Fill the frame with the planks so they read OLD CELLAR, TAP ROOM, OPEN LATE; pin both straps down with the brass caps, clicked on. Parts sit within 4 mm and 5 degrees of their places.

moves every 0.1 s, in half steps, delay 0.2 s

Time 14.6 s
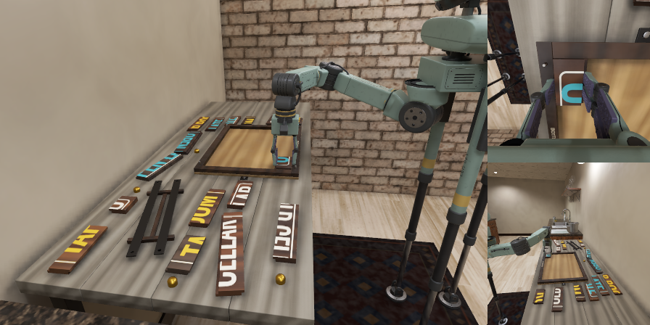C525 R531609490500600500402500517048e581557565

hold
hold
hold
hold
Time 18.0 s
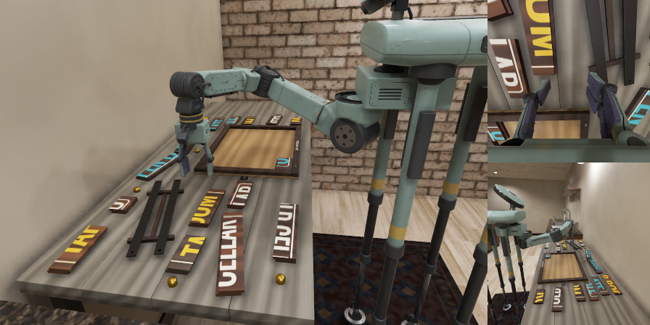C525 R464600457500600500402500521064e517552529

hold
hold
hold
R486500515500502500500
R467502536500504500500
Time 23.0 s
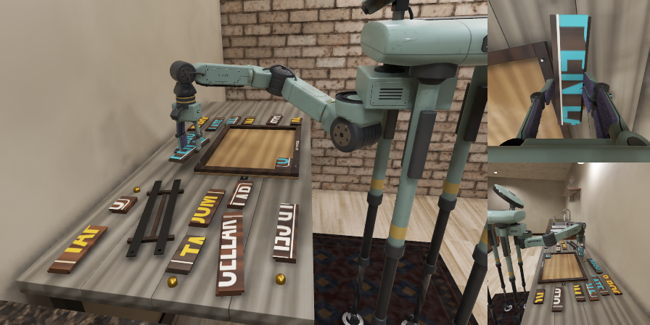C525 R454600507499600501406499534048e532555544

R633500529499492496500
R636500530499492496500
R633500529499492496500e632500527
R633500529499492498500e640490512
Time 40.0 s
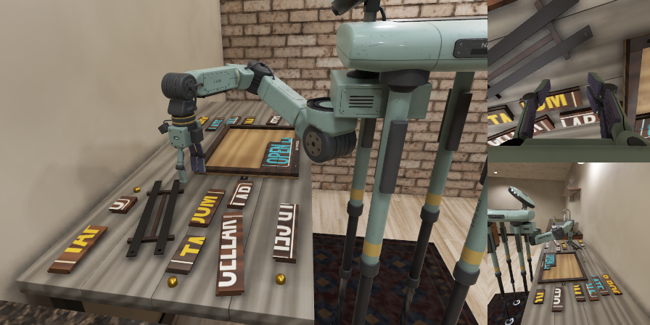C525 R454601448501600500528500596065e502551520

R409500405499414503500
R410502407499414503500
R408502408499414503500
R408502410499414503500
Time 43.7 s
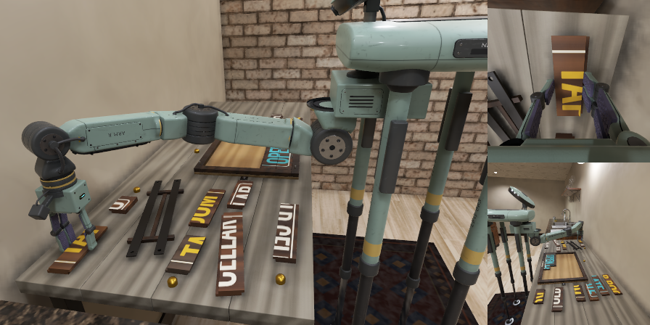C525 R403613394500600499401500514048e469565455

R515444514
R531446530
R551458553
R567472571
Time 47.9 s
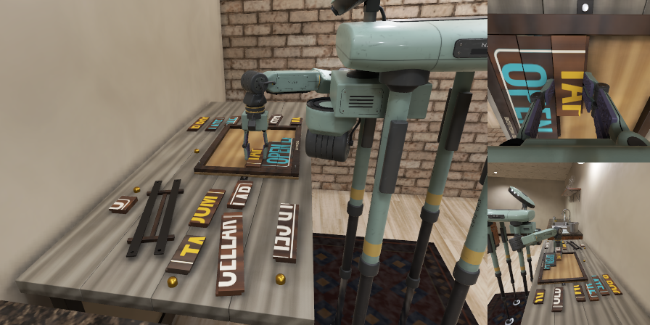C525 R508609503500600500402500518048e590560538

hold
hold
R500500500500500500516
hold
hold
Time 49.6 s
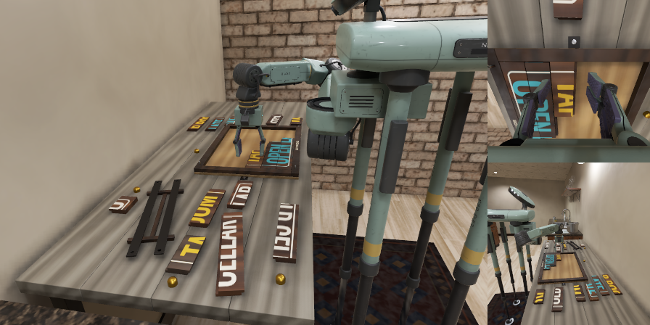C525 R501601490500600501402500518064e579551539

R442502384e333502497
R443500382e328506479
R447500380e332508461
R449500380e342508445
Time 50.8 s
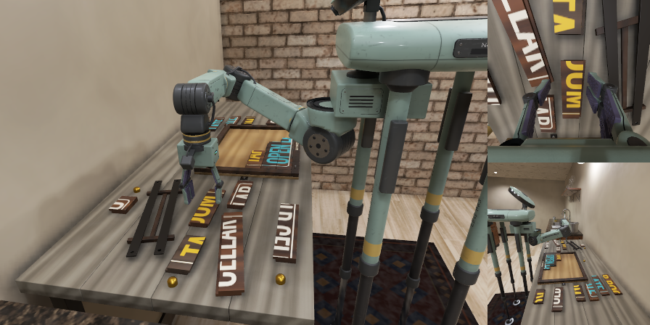C525 R472601417500600500402500519064e491549508

R478506392
R483510415
R489516440498502501500
R493516466
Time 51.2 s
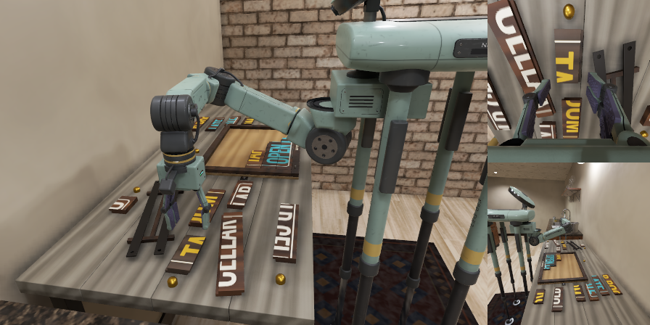C525 R467602391500600501402500519064e478546480

R496516487
R499510496
R500506500
hold
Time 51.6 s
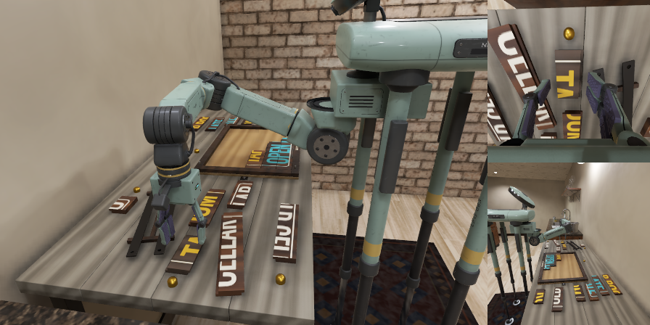C525 R466605387501600500402501520064e476547476

hold
hold
hold
R500520500
R502540499
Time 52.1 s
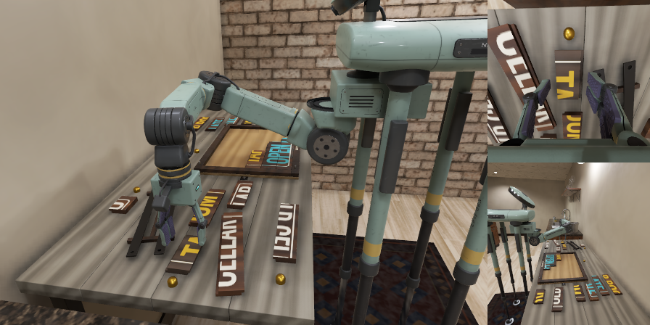C525 R466605387500600500402500520064e476548477

R502542499
R500528500
hold
R500504500
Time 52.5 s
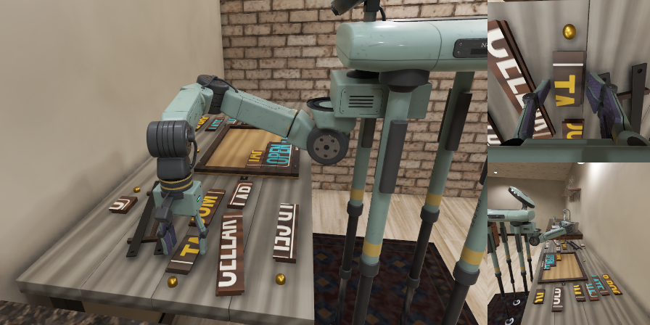C525 R466612387500600500402500520064e475551477

hold
R500500500501500502474
hold
hold
hold
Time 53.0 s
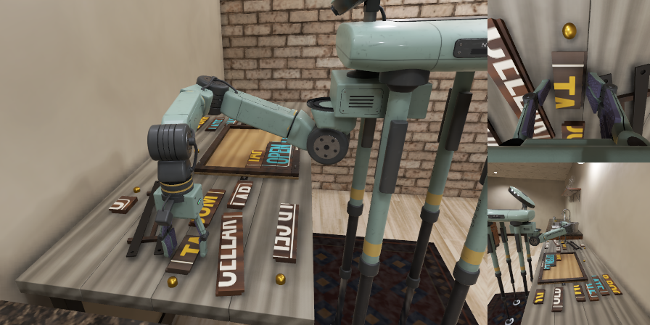C525 R466613387500600500402500520062e475551477

hold
hold
hold
hold
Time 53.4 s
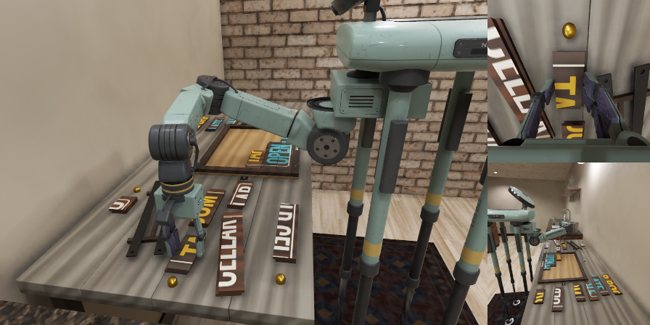C525 R466613387499600500402499520049e475551477

hold
hold
R500478500
R501458504
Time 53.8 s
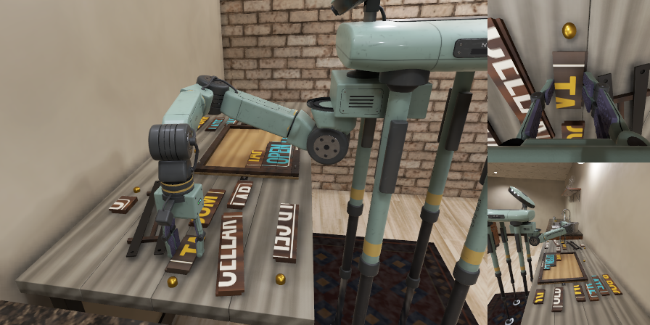C525 R466613387500600500402500520048e475551477

R507446521
R512450544
R517460574
R525474597
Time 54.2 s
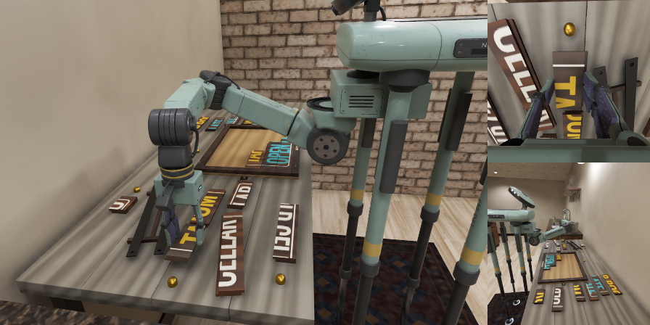C525 R467605389499600500402499520048e477548478

R531488616499498498500
R532496628501498497500
R534500634e570528620
R535502636
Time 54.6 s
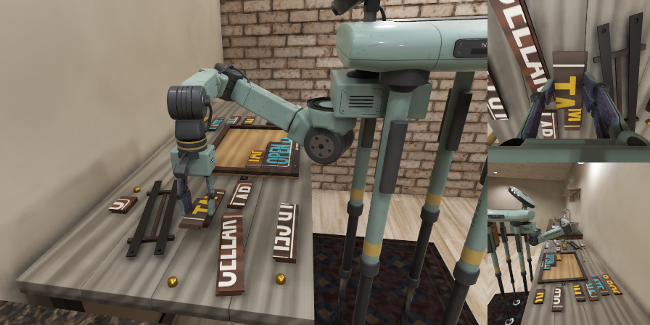C525 R473600413499600499402499519048e488547503

R534502632
R534502632
R532500635e618532595
R532500633e637514582
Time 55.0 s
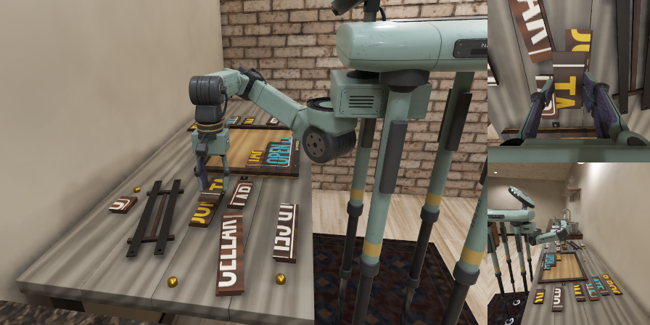C525 R480600441499600499402499519048e507554526

R534500634502498499500e658498567
R534500634e664498553
R534500632e660498533
R532502628e652496517
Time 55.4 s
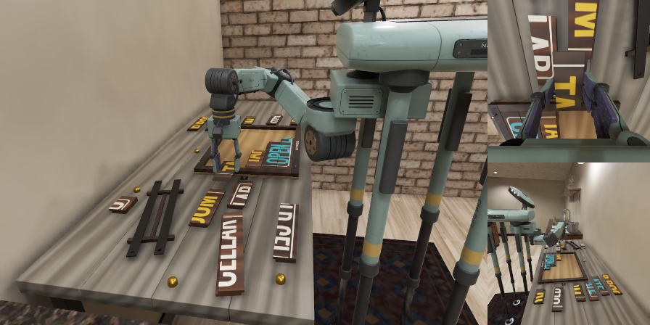C525 R487600468499600500402499518048e538557541

R529506619e633498504
R525510603e602512499
R519516578e576506495
R512520551e551490490
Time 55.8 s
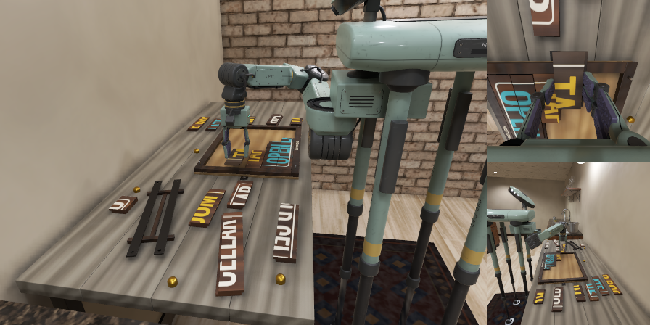C525 R492601490499600500402499519048e561557543

R506518525e531486492
R503514510
R501510502
hold
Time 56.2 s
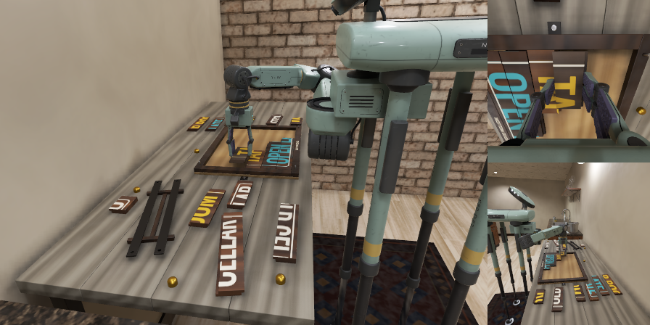C525 R495605500500600500402500518048e574557542

R499502498
hold
hold
hold
R498504501
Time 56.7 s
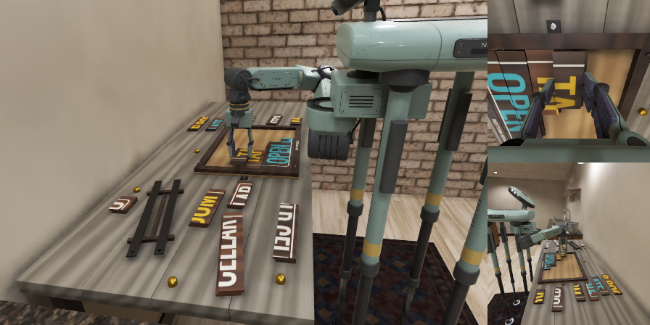C525 R495605500500600500402500518048e574557542

R497510499
R497516499499498498500
R500518500
R500514500500500500500
R502508499
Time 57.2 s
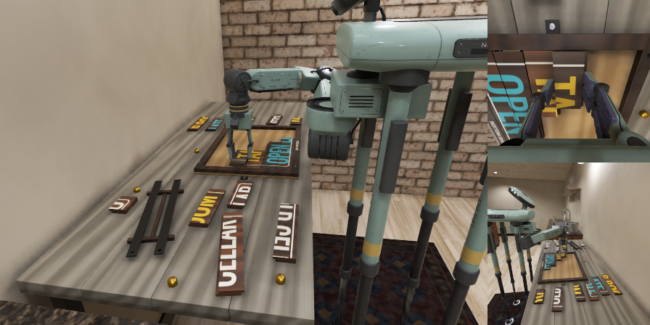C525 R494607499500600500402500518048e573558542

R501504497
R503500495
hold
R501500497
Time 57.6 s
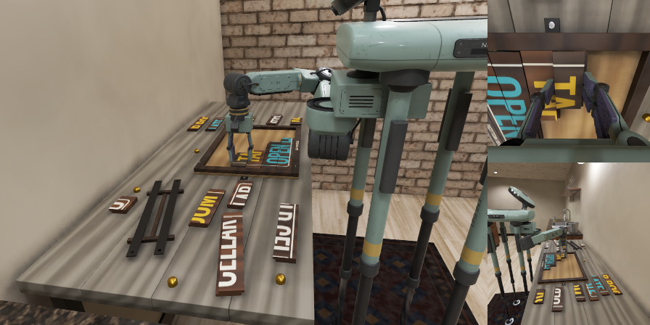C525 R495609499500600500402500518048e573559543

hold
hold
R501500497498500501516
hold
hold
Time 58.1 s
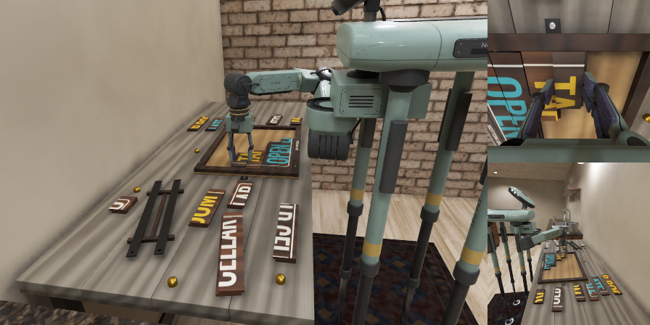C525 R495609499500600500402500518048e573559543

hold
hold
hold
R500490500
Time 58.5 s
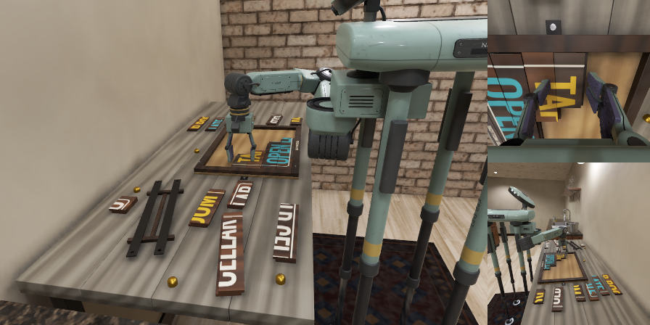C525 R495609499500600500402500518064e574559543

R500474500
R500460500
R498456501
R498466501
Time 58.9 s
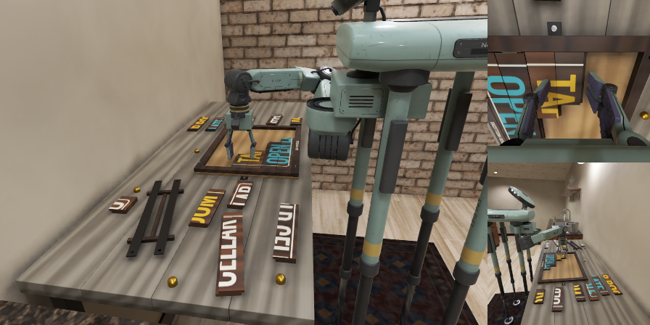C525 R495606499500600500402500518064e574558542

R500482500
hold
hold
hold
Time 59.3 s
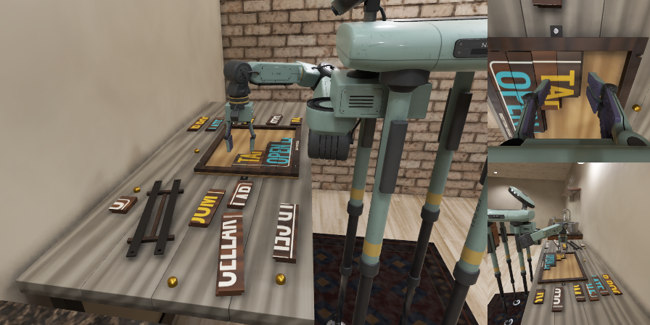C525 R495600499500600500402500518064e573555542

B499498500
B497494500
B495489500
B494485500
B493481500
B491476500
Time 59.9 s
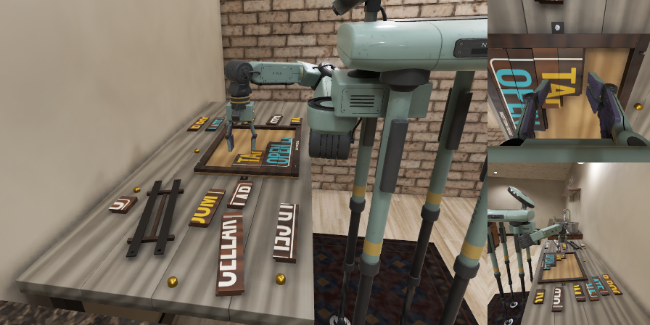C525 R497600501500600500402500518064e575555545

B489473499
B488470499
B487467500
B486464500
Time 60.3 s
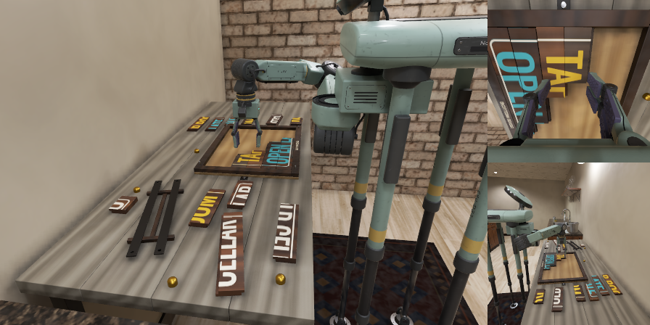C525 R502600511500600500402500518064e582555555

B484461500
B483458499
B483457499
B483456499
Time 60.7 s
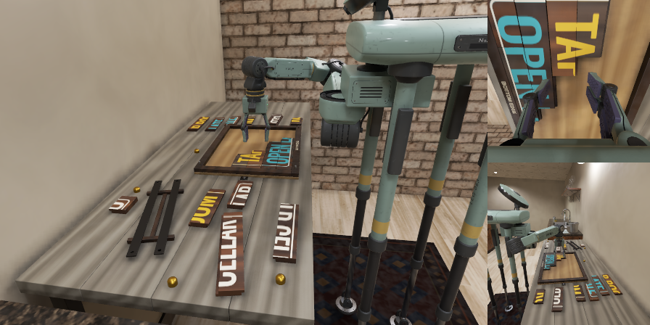C525 R510600523500600500402500518064e588555566

B482455500
B482454500
B482453500
B482454499
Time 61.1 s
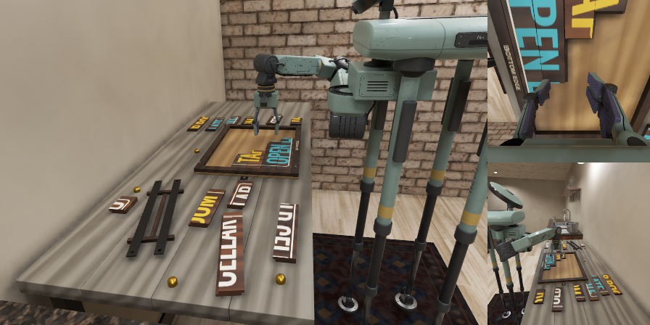C525 R520600540500600499402500518064e599555583

B482455499
B482457500
B483458500
B484459500
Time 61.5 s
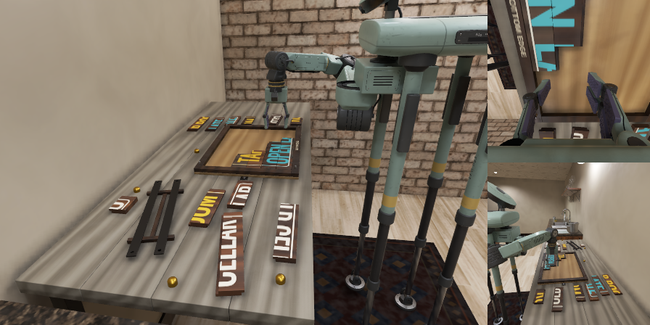C525 R533600560500600499402500519064e612555604

B485462499
B486465499
R500500500 B487468500
B489472500
